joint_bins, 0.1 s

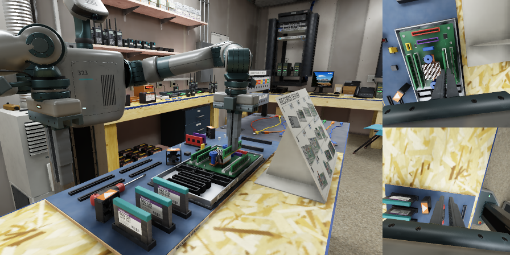R joints 86 58 -75 121 -86 101 -30, 509 -306 108, 0 0 -100, -100 -5 0, 13. L joints 103 26 -105 87 103 -82 -30, 667 134 94, -1 0 -100, 100 4 -1, 3. Torso joints 636. Camera 993 -475 325, -61 75 -24, 78 63 0

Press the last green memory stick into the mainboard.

128 128 128 128 128 128 128 27 128 128 128 128 128 128 128 1 128
